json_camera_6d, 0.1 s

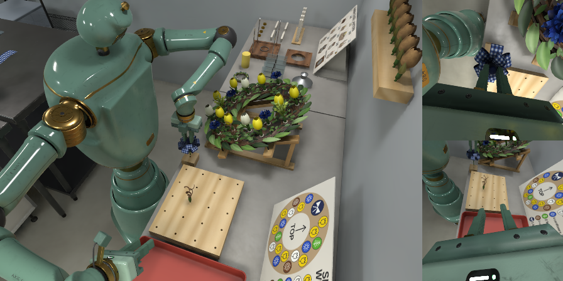R -175 267 726, 41 -16 90, 89 -12 -43, 34. L -92 -8 1152, 1 67 74, 94 24 -24, 17. Base. Camera 971, -1 -67 -75
{"right": {"position": [-0.175, 0.267, 0.726], "rotation": [-0.177, -0.980, -0.092, 0.894, -0.121, -0.430], "gripper": 0.034}, "left": {"position": [-0.092, -0.008, 1.152], "rotation": [0.338, -0.700, 0.629, 0.941, 0.242, -0.236], "gripper": 0.017}, "base": [0.000, 0.000, 0.000]}

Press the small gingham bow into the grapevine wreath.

{"right": {"position": [-0.175, 0.267, 0.726], "rotation": [-0.177, -0.980, -0.091, 0.895, -0.121, -0.430], "gripper": 0.034}, "left": {"position": [-0.092, -0.033, 1.125], "rotation": [0.338, -0.701, 0.628, 0.941, 0.244, -0.234], "gripper": 0.013}, "base": [0.000, 0.000, 0.000]}
